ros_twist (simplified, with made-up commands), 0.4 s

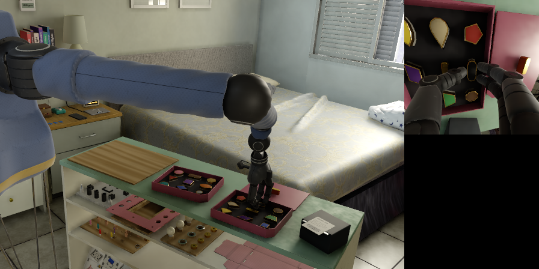R 667 -667 46, 20 -1 -98, 98 -6 20, 21, tips 0 -22 177, 15 21 179, -15 23 179. Base. Camera -597 -1172 798, 80 49 -35, 53 -84 5

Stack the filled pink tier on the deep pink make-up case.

twist: {linear: {x: 0.001, y: -0.002, z: 0.040}, angular: {x: 0.00, y: 0.00, z: 0.00}}
gripper: {position: 0.027}
thumb: {thumb_x: 0.000, thumb_y: -0.003, thumb_z: 0.000}
index: {index_x: 0.000, index_y: 0.004, index_z: 0.000}
middle: {middle_x: 0.000, middle_y: -0.001, middle_z: 0.000}
cmd_vel: {linear: {x: 0.000, y: 0.000}, angular: {z: 0.000}}
